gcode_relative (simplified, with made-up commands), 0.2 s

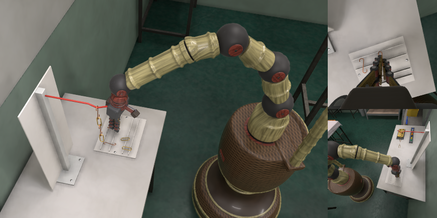R 711 -80 44, 11 -9 -99, -61 -79 0, 0. Base. Camera 737 744 1138, -18 -62 -76, -98 20 6

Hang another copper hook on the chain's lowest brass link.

G91 G1 X4.1 Y-0.3 Z1.3 A-1.6 B-2.1 C-3.4 S0.0
